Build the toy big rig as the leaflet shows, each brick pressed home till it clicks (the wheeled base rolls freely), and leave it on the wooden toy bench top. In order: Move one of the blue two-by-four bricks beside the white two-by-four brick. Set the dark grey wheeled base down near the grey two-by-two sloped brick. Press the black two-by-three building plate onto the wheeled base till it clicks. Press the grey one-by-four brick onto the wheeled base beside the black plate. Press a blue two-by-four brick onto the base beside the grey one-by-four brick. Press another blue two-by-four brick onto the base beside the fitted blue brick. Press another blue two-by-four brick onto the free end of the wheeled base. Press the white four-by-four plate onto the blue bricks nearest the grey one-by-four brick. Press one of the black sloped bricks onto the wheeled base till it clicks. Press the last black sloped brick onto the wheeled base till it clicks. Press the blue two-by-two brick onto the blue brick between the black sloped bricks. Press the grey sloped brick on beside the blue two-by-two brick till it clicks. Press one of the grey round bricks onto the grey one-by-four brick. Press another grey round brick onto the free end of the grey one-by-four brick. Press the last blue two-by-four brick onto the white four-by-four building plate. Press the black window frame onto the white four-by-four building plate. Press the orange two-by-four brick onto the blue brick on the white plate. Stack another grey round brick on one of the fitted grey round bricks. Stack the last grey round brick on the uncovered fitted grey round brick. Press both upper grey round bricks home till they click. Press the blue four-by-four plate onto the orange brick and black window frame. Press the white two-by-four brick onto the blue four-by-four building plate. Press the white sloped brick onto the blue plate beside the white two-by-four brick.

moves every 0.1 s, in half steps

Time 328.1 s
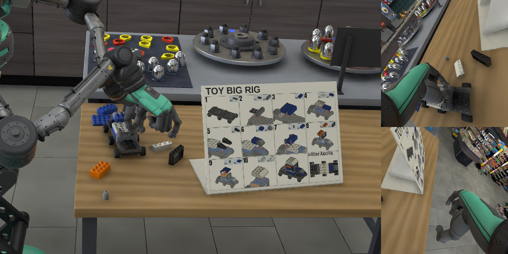C527 R491690612500600500598500478039t515510615i515584616m506543574r490541566l479539559e416670554 L473721679501600499435500424003t516464624i515438626m506455562r489457556l478458551e425647734

L500494500
Lt500491497i502511496
hold
hold
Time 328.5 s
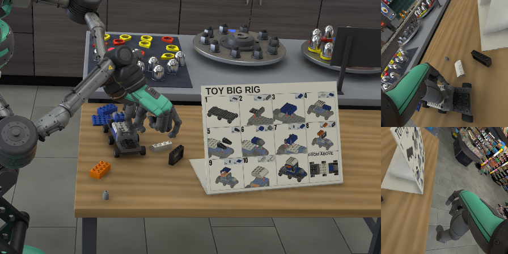C527 R491690612500600500598500478039t515510615i515584616m506543575r490541566l479539559e416670554 L473721679500600499435499424003t516465624i516439625m506455562r489457556l478458551e425646735

hold
hold
L500504500
L501506502
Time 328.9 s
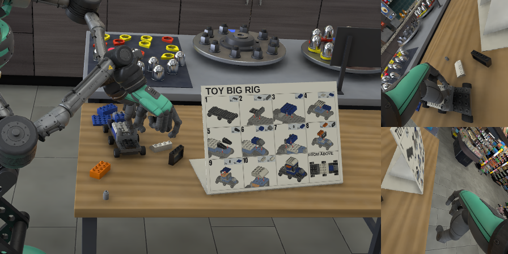C527 R491690612500600500598500478039t515510615i515584616m506543575r490541566l479539559e416670554 L473721679500600499435499424003t516465624i516439625m506455562r489457556l478458551e425647735

L501506502
hold
L500502500
hold
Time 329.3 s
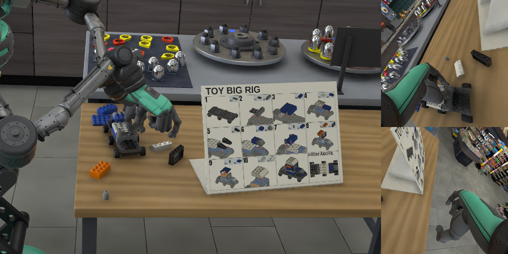C527 R491690612500600500598500478039t515510615i515584616m506543575r490541566l479539559e416670554 L473721679500600499435499424003t516465624i516439625m506455562r489457556l478458551e425647735

hold
hold
L500500500t500492498i501507498
Lt500497499i500502499
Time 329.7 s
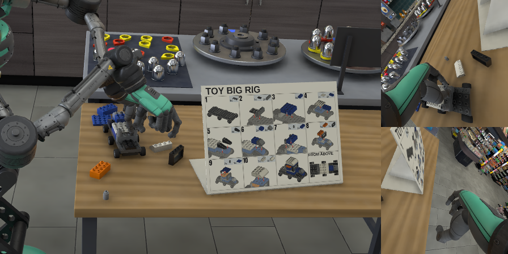C527 R491690612500600500598500478039t515510615i515584616m506543574r490541566l479539559e416670554 L473721679500600499435499424003t516465624i516439625m506455562r489457556l478458551e425647734

Lt500501500i500499500
Lt500501500i500499500
Lt500502500i500498500
Lt500502500
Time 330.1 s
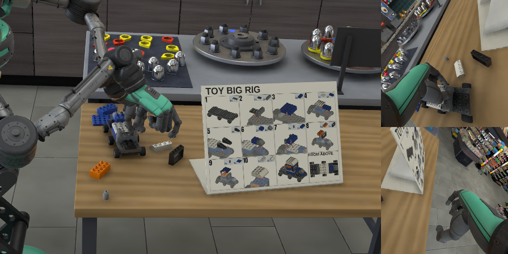C527 R491690612500600500598500478039t515510615i515584616m506543574r490541566l479539559e416670554 L473721679500600499435499424006t515467624i516437625m506455562r489457556l478458551e425647734

hold
Lt500502500m500500502r500501501l500501501
Lt500502500m500503504r500501502l500500503
Lm500502508r500500505l500501504
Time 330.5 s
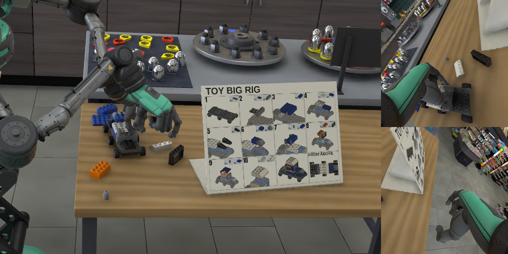C527 R491690612500600500598500478039t515510615i515584616m506543575r490541566l479539559e416670554 L473721679500600499435499424009t515470624i515436625m506456565r490458557l477458553e425647734

Lm500501504r500501504l501502506
Lt500501500m500500503r500502507
Lm500500502r500501505l501501502
L498498501r500501505l501500502
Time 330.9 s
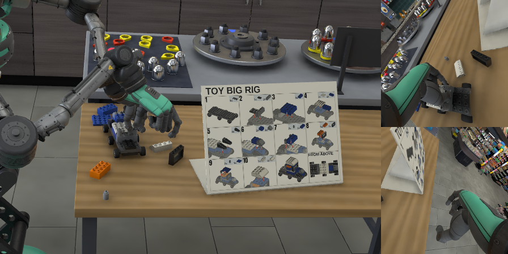C527 R491690612500600500598500478039t515510615i515584616m506543574r490541566l479539559e416670554 L473721679500600499435499424009t515471624i515436625m507457570r490460564l478460557e425647734

L498488501m500500502r500500502e503488501
L499478503m500500502
L498464508m500500502l500500501
L491458518t500504500i500496500m500500502l500501501
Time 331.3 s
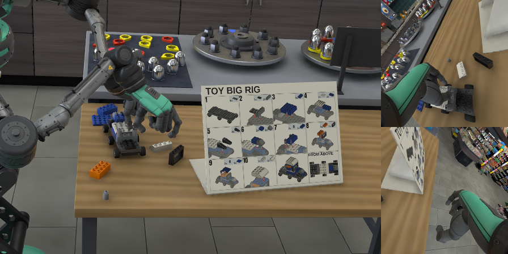C527 R491690612500600500598500478039t515510615i515584616m506543574r490541566l479539559e416670554 L473716680500600499435499424009t515471624i515436625m507457572r490460566l478460559e425644736

L482458538t500509500i500491500m500500502
L473466557500502500500t500514500i499486500
L467478570t500517500i499483500m500499502e465476567
L467486573t500518500i500482500
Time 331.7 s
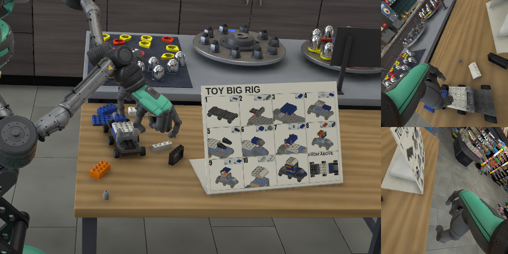C527 R491690612500600500598500478039t515510615i515584616m506543575r490541566l479539559e416670554 L467710692501600499434500425033t515486624i515420625m507457574r490460566l478461560e419639747

L467494573501500502500t500514500i500487500
L466496571
L466502571501502502500
L465506574i500499500e440488554
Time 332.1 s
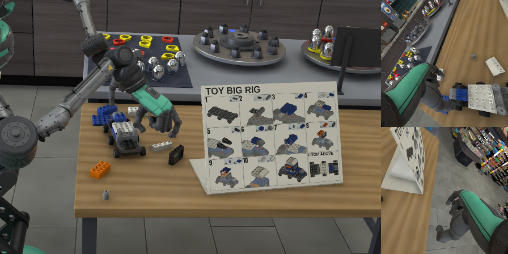C527 R491690612500600500598500478039t515510615i515584616m506543574r490541566l479539559e417671554 L460710707500600499434500425049t515497624i515410625m507456575r490460566l478461560e409637760

L465512574e438488551
L466514571e436492545
L467518570e434496542
L467520570502502499500
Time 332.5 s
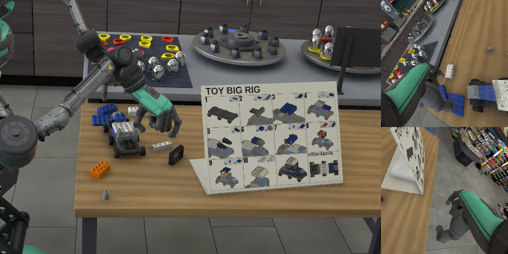C527 R491690612500600500598500478039t515510615i515584616m506543574r490541566l479539559e416670554 L453713722500600499433500425050t515497624i515409625m507456575r490460566l478461560e395635770

L468528567
L470532563501502502500
L475536553
L482534541
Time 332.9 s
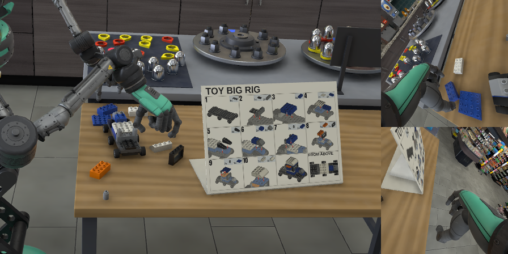C527 R491690612500600500598500478039t515510615i515584616m506543574r490541566l479539559e416670554 L447720734500600500432500426050t515497624i515409625m507456575r490460566l478461560e382636776

L487530528
L492522517
hold
L498502501
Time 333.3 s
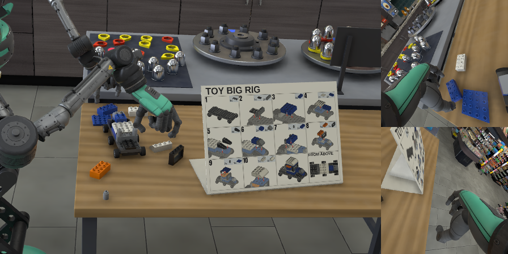C527 R491690612500600500598500478039t515510615i515584616m506543574r490541566l479539559e416670554 L446724738500600500433500426050t515497624i515409625m507456575r490460566l478461560e379637777

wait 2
L500500500
L500502500
L500512500
L501524502499500498500
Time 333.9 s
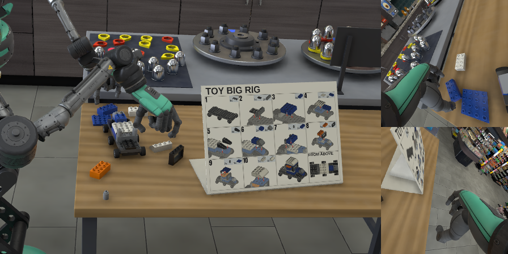C527 R491690612500600500598500478039t515510615i515584616m506543574r490541566l479539559e416670555 L446725738500600500432500426050t515497624i515409625m507456575r490460566l478461560e379637776

L501536502
L500540500e520506494
L500534500e519508492
L503522501
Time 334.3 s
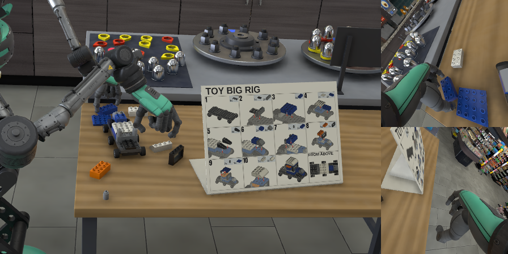C527 R491690612500600500598500478039t515510615i515584616m506543574r490541566l479539559e416671554 L446733738500600500433500426050t515497624i515409625m507456575r490460566l478461560e383639775

L500512500
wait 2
Lt500497500i500503500
Lt500495500i500505500
Lt500495500i500505500
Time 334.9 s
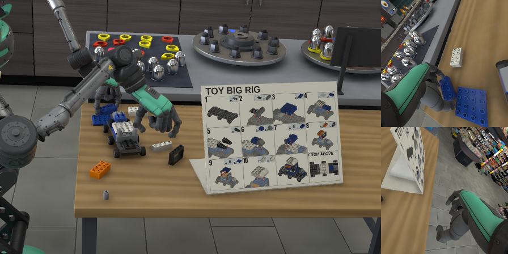C527 R491690612500600500598500478039t515510615i515584616m506543574r490541566l479539559e416670554 L446734738501600500433500426046t515495624i515412625m507456575r490460566l478461560e383640775

Lt500495500i500505500
Lt500496500i500505500
Lt500496500i500505500
Lt500496500i500505500m500500499
Lt501487499i501513499m500500497r500500498l501499498
Lt501478498i502521498r500500497
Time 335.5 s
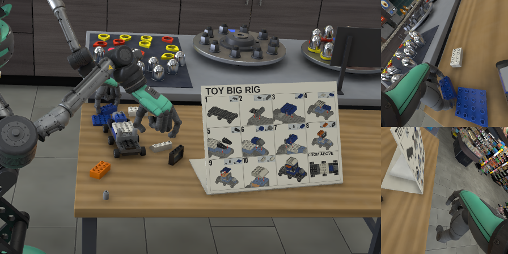C527 R491690612500600500598500478039t515510615i515584616m506543574r490541566l479539559e416670554 L446734738501600500433500426040t515491624i515417625m507456574r490460565l478461559e383640775

Lt501476497i502523497m500500497l501499497
Lt501475496i502525496m500500497r500500497
Lm500500497r500500497l501500498
Lt502475497m500500497l500500498
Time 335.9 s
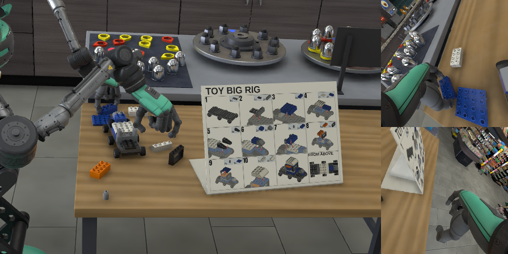C527 R491690612500600500598500478039t515510615i515584616m506543574r490541566l479539559e416670554 L446734738501600500433500426038t515490624i514417625m507456570r490460562l479460556e383640775

Lm500500497r500500497l500500498
hold
L499496498500502500500m500500497r500499497l500499498
L499484496500504500500
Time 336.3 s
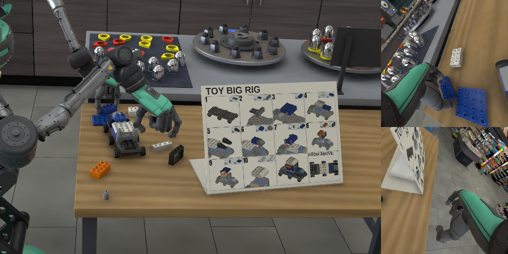C527 R491690612500600500598500478039t515510615i515584616m506543574r490541566l479539559e416670554 L446733738500600500432500427038t515490624i514418625m507456566r490460559l478460553e383640775

L503466491500506500500m500500497r500499498l500499498
L509442477500510500500
L514426464500516500500
L519424446500520500500t501475496m500499499r500499499l500499499
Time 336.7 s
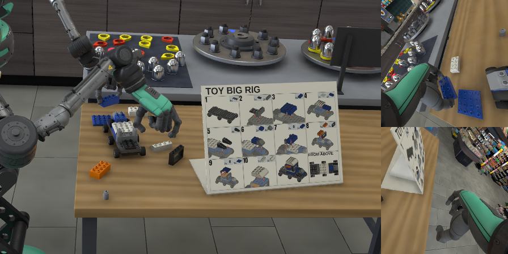C527 R491690612500600500598500478039t515510615i515584616m506543574r490541566l479539559e416670554 L448721732501600500426500433038t515490624i514418625m507456564r490459557l478459552e381637776

L524430431500522500500e534482489
L528440419500522500500e553484482
L532450411500522500500r500499499e564488474
L533464406500522500500e573494465
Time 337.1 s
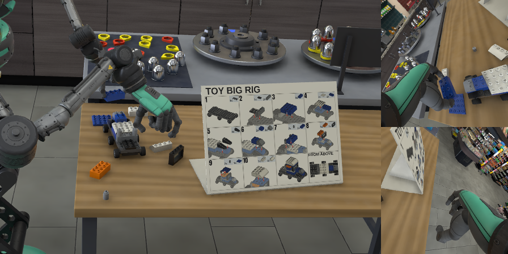C527 R491690612500600500598500478039t515510615i515584616m506543575r490541566l479539559e416670555 L454709715501600500416500446039t515490624i514417625m507455563r490458556l478458551e390634773

L535476405500522500500e578498455
L535490402499522498500e578502448
L535498402499520498500e575506443
L531512407499520498500e566512441
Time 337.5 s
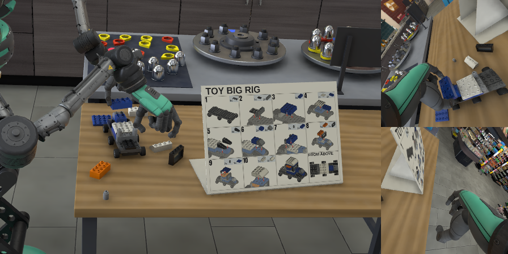C527 R491690612500600500598500478039t515510615i515584616m506543574r490541566l479539559e416670555 L462707694501600500409501459039t515490624i514417625m507455563r490458556l478458551e407634762

L528520419500518500500e554516444
L520524441500514500500e537516458
L512522463499510498500e521512474
L503514483t500476496
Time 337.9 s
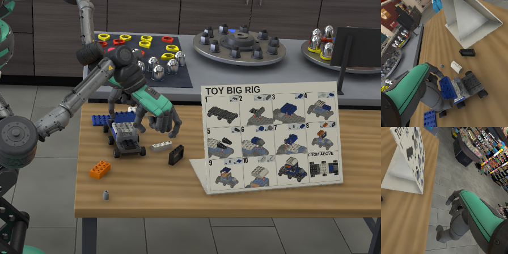C527 R491690612500600500598500478039t515510615i515584616m506543574r490541566l479539559e416670555 L465712683501600500405501468039t515490624i514417625m507455563r490458556l478458551e416637753

hold
hold
hold
L503512501498500501500
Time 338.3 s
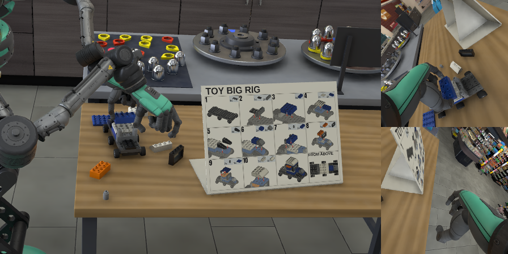C527 R491690612500600500598500478039t515510615i515584616m506543574r490541566l479539559e416670555 L466713683501600499405501468039t514490624i514418625m507455563r490458556l478458551e416637753

L506524501496498501500
L503526501
L501520502
L500510500
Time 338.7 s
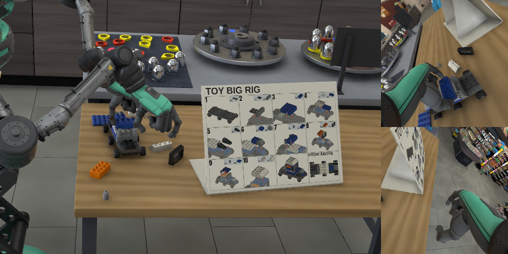C527 R491690612500600500598500478039t515510615i515584616m506543575r490541566l479539559e416670554 L466717683501600498406500467039t514490624i514418625m507455563r490458556l478458551e416640752

hold
hold
L499500498502500499500
L498500497
L499500496
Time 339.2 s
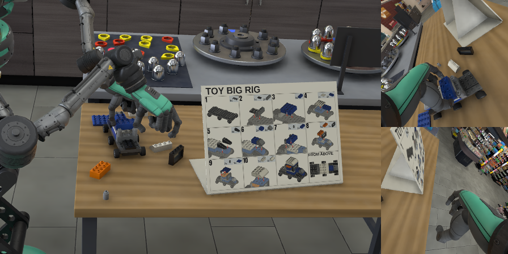C527 R491690612500600500598500478039t515510615i515584616m506543574r490541566l479539559e416670554 L466718683502600498406501467039t514490624i514418625m507455563r490458556l478458551e416640752

hold
L501502497
L499504498
L500504500
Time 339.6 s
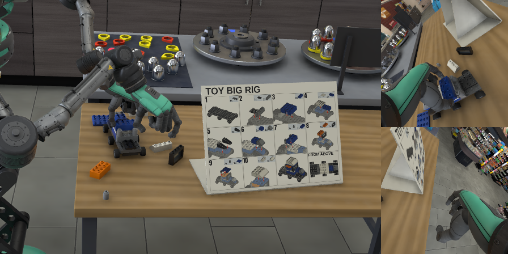C527 R491690612500600500598500478039t515510615i515584616m506543574r490541566l479539559e416670554 L466718682502600498406501467039t514490624i514418625m507455563r490458556l478458551e416641751

L500504500
hold
hold
hold
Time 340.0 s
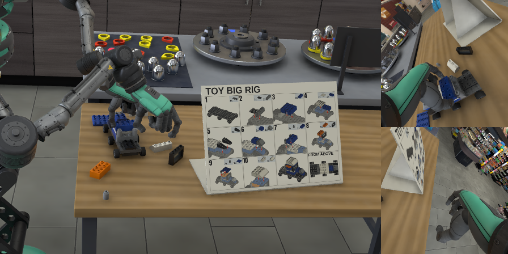C527 R491690612500600500598500478039t515510615i515584616m506543574r490541566l479539559e416670555 L466719682502600498406501467039t514490624i514417625m507455563r490458556l478458551e416641751

L500506500t503465493i505535492
L500512500t503461491i505539490
L498516501t504459490i505540489
L499520503499500503500t503459490
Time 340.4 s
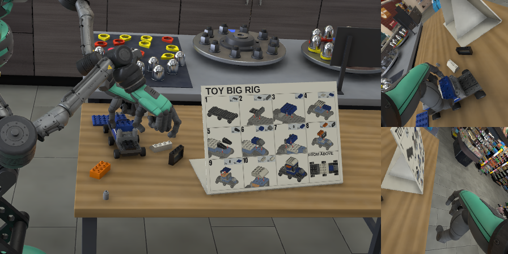C527 R490689612500600500598500478039t515510615i515584616m506543575r490541566l479539559e416670555 L466719682502600498406501467038t515489624i516418625m507455563r490458556l478458551e417641751

L499524503
L499528503499500506500
L498532504
L499532506500500507500
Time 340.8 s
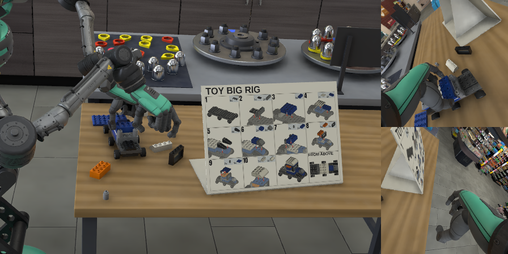C527 R490689612500600500598500478039t515510615i515584616m506543574r490541566l479539559e416670554 L467720682501600497406500467038t515490624i516418625m507455563r490458556l478458551e416642751

L497532507
hold
hold
L498518504
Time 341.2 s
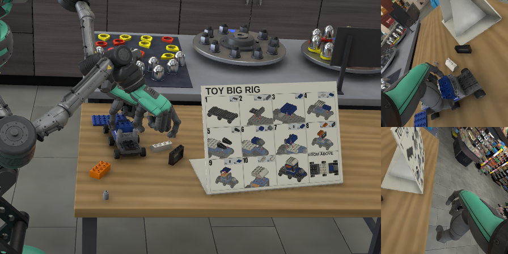C527 R490689612500600500598500478039t515510615i515584616m506543574r490541566l479539559e416670554 L467721682499600497406498467038t515490624i516418625m507455563r490458556l478458551e417642750

L498512504e502496499
L498508504
L498504504t502468494i502531493
Lt500489499i500511499
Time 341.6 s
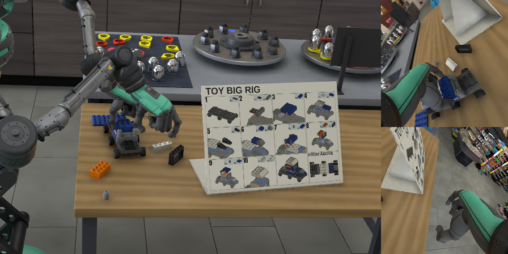C527 R491690612500600500598500478039t515510615i515584616m506543574r490541566l479539559e416670554 L466720682499600497406498467039t515490624i516418625m507455563r490458556l478458551e417641751

Lt500501500i500499500
L498504501t500501500
Lt501502500i501498500
Lt500502500i500499500
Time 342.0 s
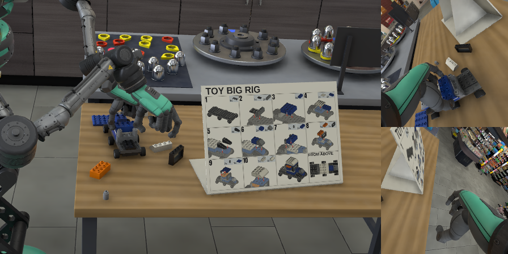C527 R491690612500600500598500478039t515510615i515584616m506543574r490541566l479539559e416670554 L466721682498600497406497467043t515493624i516415625m507455563r490458556l478458551e417641751

Lt500506500i500495500m500500502r500501501l500501501
Li499492500m500501505r500503503l500500503
Lt500503500i499494500m500500506r500502506l500501504
Li499498500m500500506l501502506
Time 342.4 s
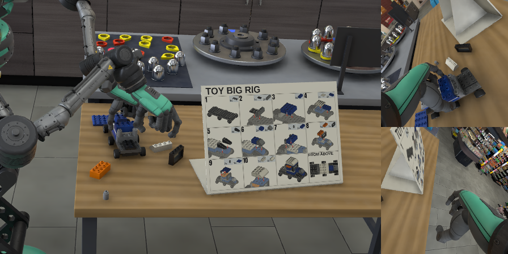C527 R491690612500600500598500478039t515510615i515584616m506543574r490541566l479539559e416670554 L466721682498600497406497467051t515498624i516408625m507456568r490460560l478459554e417641751

Lt500499500m500500506
Lr500500502l500501502
Li500501500m500501503r500500502l500500502
Lr500500502
Lm500500501r500500502
R500500500 Lr500500502
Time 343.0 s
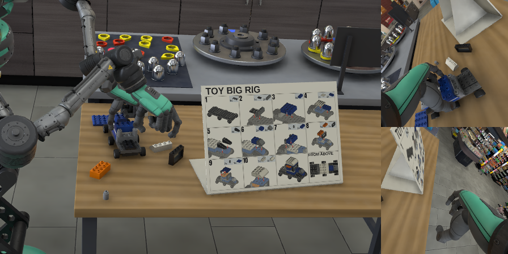C527 R491690612500600500598500478039t515510615i515584616m506543574r490541566l479539559e416670554 L466721682498600497406497467049t515497624i515410625m507456574r490460565l478460559e417641751

Rt501498502i500503503 Lr500500502l501501501
Rt502492507i500510508
Rt501485508i500514508
Rt495482506i501514505
Rt500487502
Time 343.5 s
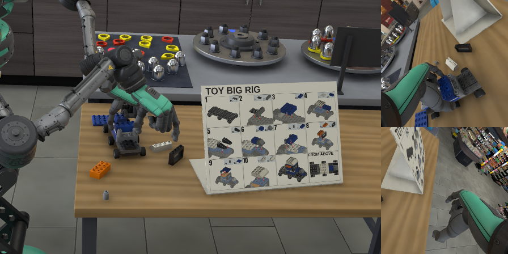C527 R491690612500600500598500478061t515495623i515599625m506543574r490541566l479539559e416670554 L466721682498600497406497467049t515497624i515410625m507456574r490460566l479461560e417641751

Rt500493500i500507499
Rt502497499i500504499
hold
L500498500
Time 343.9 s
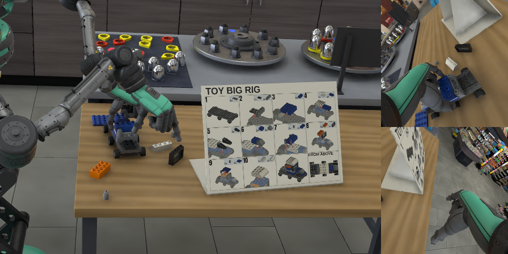C527 R491690612500600500598500478072t515487623i515606624m506543574r490541566l479539559e416670554 L466721682498600497406497467049t515497624i515410625m507456574r490460566l479461560e417641751

L500488500
L501472502
L504454502
R498498501t500507502i500497501 L508438504t500497500i500504500
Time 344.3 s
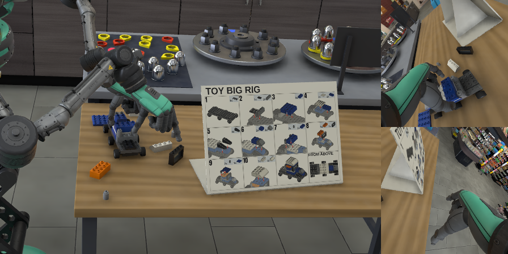C527 R491690612500600500598500478072t515487623i515606624m506543575r490541566l479539559e416670554 L467716683498600497406497467049t515497624i515410625m507456574r490460566l479461560e416639752

R491496508500494500500t500512502i500492502 L517428508502500499500t500491500i500509500e497458514
R484494520500486500500t500513502i500489502 L528422517t500488500i500513500
R480496538500478500500i500492501 L539424522t500488500i500513500
R477496556500470500500t500505500i500495500 L549432527502500499500t500489500i500512500
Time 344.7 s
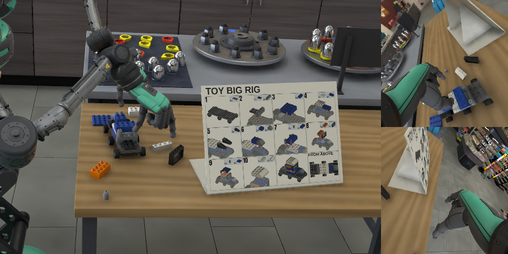C527 R488689616500600500599500487054t515500626i515595626m506543575r490541566l479539559e416671555 L472700686499600498406498467032t515486624i515422625m507456574r490460566l479461560e415631755

R483502569500464500500i500496500 L560444532t500491500i500511500
R491508573500462500500t500494499m500500499 L565454536t500491500i500504500
R500514572500462500500t500497499i500499500m500501500 L570466540502500499500t500496500i500502500e500482500
R506518570500462500500t500501500 L573476540t501493499i501509498m500500499r500500499l500500499e504484495
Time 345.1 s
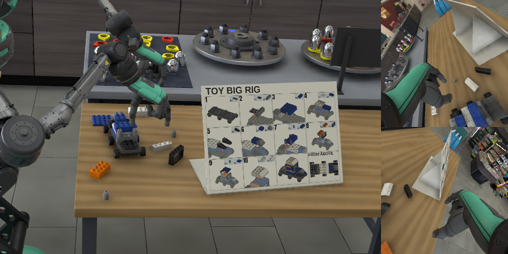C527 R486690631500600500599500513054t515498625i515592626m506543574r490541566l479539559e419672560 L485690693499600499406499467018t515476624i515430625m507456574r490460566l479461560e414627755

R511522570502462499500t500506500i500498500m500500498r500500499l500500499 L569488538502500499500t500499500i500502500m499500500r499500500
R517526568502464499500t500499500i500500499m500499500r500500501l500500501 L558496533502500499500t500494499i500505499
R520530566500464500500t500499500i500499500m500499500 L543504524t501482495i502515495m500500498r500499498l500499498
R522532562500462500500t500502500i500497500m500500499r500500499l500500499 L528506517t500497500i500502500m500500501r501500500l500499500
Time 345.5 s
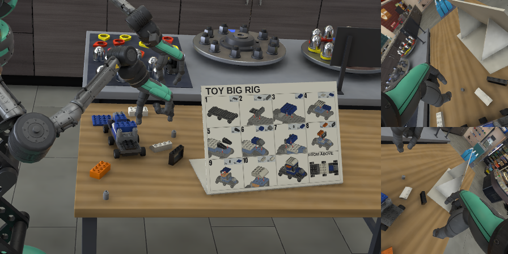C527 R489696645500600500592501539052t515501625i515591625m506543574r490540566l479539560e423673567 L498689700499600500406499467007t515469623i516438624m506456573r490460565l479461559e416627754

R524536558502462499500t500501499i500501500m500501501r499500500l500500501 L513504508502500499500t500505501i499494501r500500501l500500501
R529538555502462499500l500500501 L504502502t499511503i498488503
R532544551502464499500m500500501r500500501l500500501
R534546547502464499500
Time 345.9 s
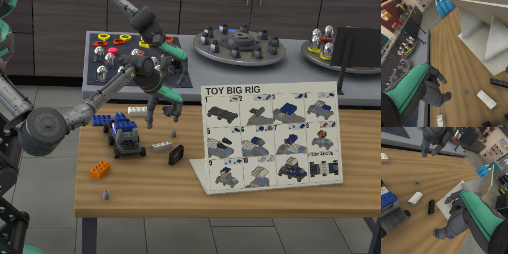C527 R494704657499600500578501563051t515502624i515592625m506544574r490540566l479539560e427674575 L499690701500600500406500467014t515473624i515433625m506456575r490460566l478461560e416627753

R537550540502462499500
R539552534501462497500
R538554525499464498500
R534552518500468500500
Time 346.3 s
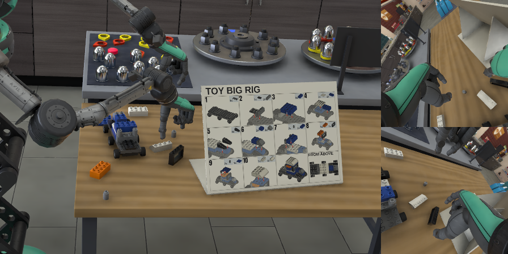C527 R502715665500600499558501582051t515502624i515592625m506543574r490540566l479539560e431672584 L499690701500600500406500467015t515474625i515433625m506456575r490460566l478461560e416627753

R527542511502476499500
R518528505502484499500
R510512501502492499500
hold
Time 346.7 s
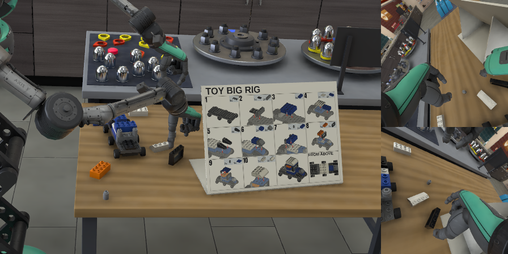C527 R506721667500600500546500589051t515502624i515592625m506543574r490540566l479539560e433671590 L499690701500600500406500467015t515474625i515433625m506456575r490460566l478461560e416627753

hold
hold
R494510499497500499500
R489522498
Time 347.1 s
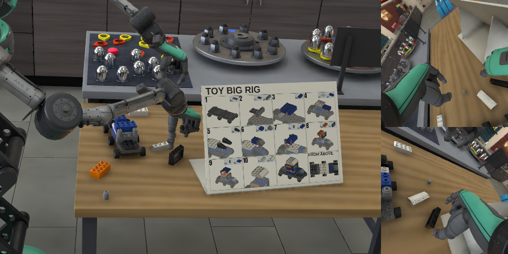C527 R505723666500600499546501589051t515502624i515592625m506543574r490540566l479539560e433671590 L499690701500600500406500467015t515474625i515433625m506456575r490460566l478461560e416627753

R490534499
R494542499498500501500
R497546499
R500542500
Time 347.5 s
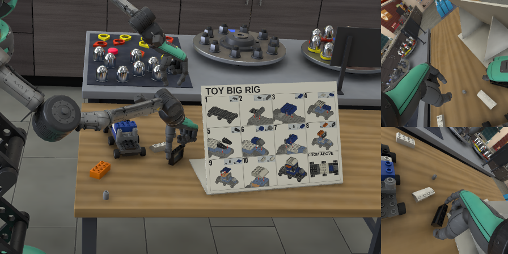C527 R504732666500600498546502589051t515502624i515592625m506543574r490540566l479539560e431673592 L499690701500600500406500467015t515474625i515433625m506456575r490460566l478461560e416627753

R500530500
R500520500
R499510498
hold
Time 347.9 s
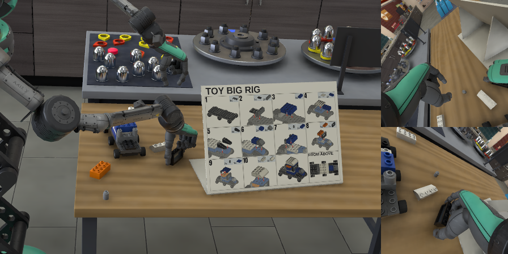C527 R504735666500600498546502589051t515502624i515592625m506543574r490540566l479539560e431674593 L499690701500600500406500467015t515474625i515433625m506456575r490460566l478461560e416627753

hold
Rt500505500i500496500
Rt500507500i500494500
Ri500494500
Rt500506500i500494500
